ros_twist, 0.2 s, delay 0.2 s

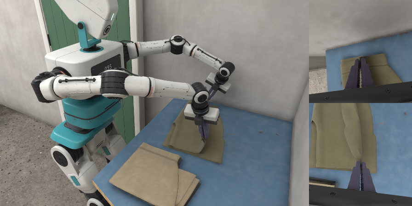R 589 69 911, 10 34 -94, 99 -1 10, 4. L 493 492 875, -36 34 -87, 92 0 -38, 5. Base. Camera 758 -747 1533, -39 77 -50, 89 46 1

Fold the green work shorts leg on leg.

right_twist: {linear: {x: -0.093, y: 0.003, z: 0.126}, angular: {x: 0.01, y: 0.10, z: 0.00}}
right_gripper: {position: 0.000}
left_twist: {linear: {x: -0.042, y: -0.001, z: 0.059}, angular: {x: 0.04, y: 0.09, z: -0.01}}
left_gripper: {position: 0.004}
cmd_vel: {linear: {x: 0.000, y: 0.000}, angular: {z: 0.00}}
